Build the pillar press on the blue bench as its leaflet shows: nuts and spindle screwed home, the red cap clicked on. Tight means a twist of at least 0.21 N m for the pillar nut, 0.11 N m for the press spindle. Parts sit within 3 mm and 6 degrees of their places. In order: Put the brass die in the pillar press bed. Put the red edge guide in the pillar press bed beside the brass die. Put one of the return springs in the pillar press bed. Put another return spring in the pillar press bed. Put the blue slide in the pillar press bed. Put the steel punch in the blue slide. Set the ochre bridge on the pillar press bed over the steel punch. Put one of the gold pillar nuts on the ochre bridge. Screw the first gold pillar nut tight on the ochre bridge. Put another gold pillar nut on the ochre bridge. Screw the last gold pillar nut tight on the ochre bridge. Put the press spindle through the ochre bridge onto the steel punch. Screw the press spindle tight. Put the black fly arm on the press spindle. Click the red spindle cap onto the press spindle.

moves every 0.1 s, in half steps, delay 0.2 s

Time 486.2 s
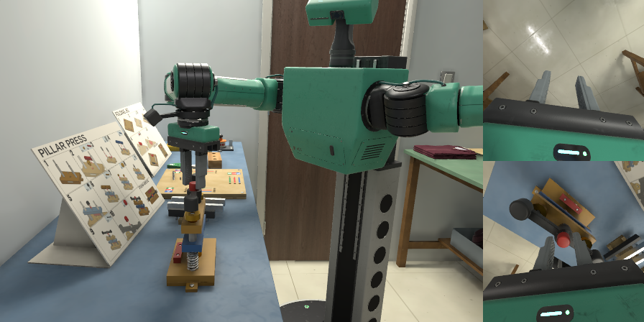C514 R473562436500600499424501565031e455515528 L636548338501600500567499574042e681509418

R501458504
R502442508
R509426520
R513416534
R518416549
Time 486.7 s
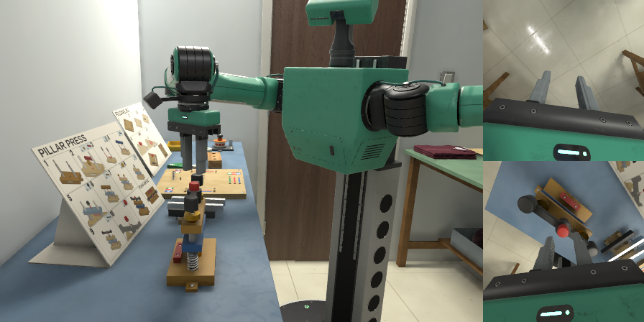C514 R474550437500600499424501565031e455509529 L636549337501600500567499574042e681509418

R523426558e491438538
R525448559e491444538
R524470555e489470533
R520494548
R515510539
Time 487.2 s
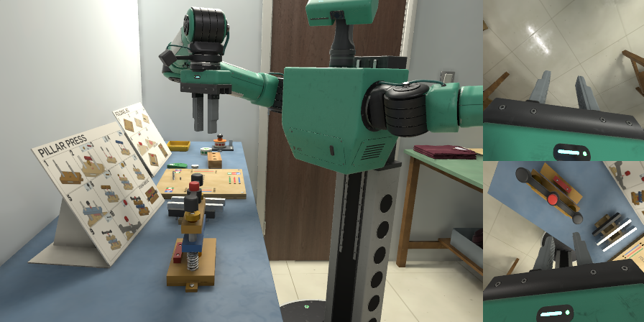C514 R480534451500600499424501565031e452497539 L636548338501600500567499574042e681510418

R510518526
R506516513
R504510505
hold
hold
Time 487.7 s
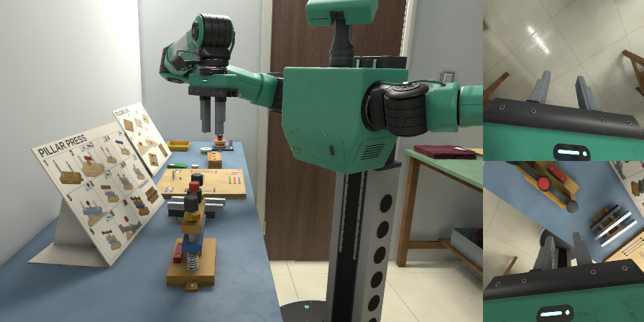C514 R482537456500600499424501565031e449498543 L636548338501600500567499574042e681510418

hold
R501498504
R501498504
hold
hold
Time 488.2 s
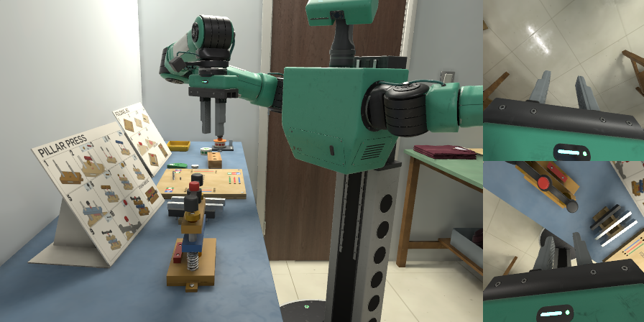C514 R482537457500600499424501565031e449498543 L636548338501600500567499574042e681510418

hold
hold
hold
hold
hold
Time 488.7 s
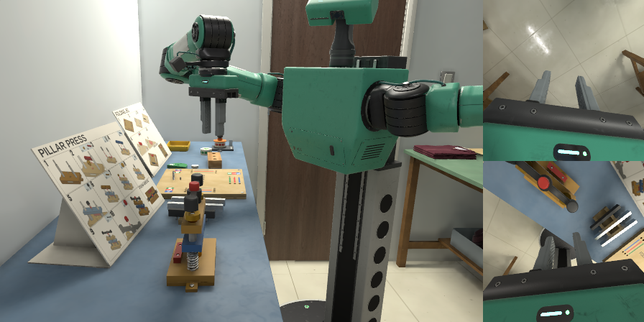C514 R482537457500600499424501565031e449498543 L636548338501600500567499574042e681510418

done
